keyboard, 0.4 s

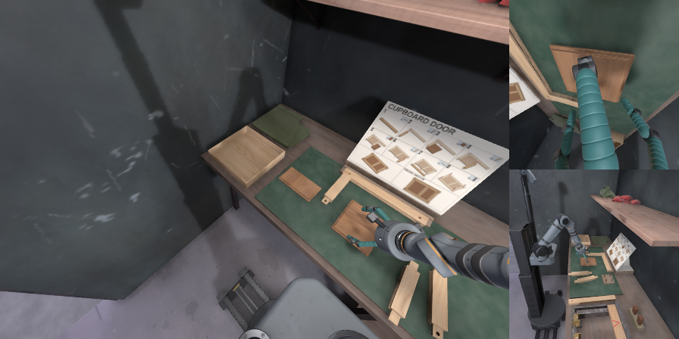R 407 692 250, 0 86 51, -2 51 -86, 120. Base. Camera 1590, 0 80 60, 100 0 0

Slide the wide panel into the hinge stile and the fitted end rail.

> d2 f1 s1 i2 q1 z6
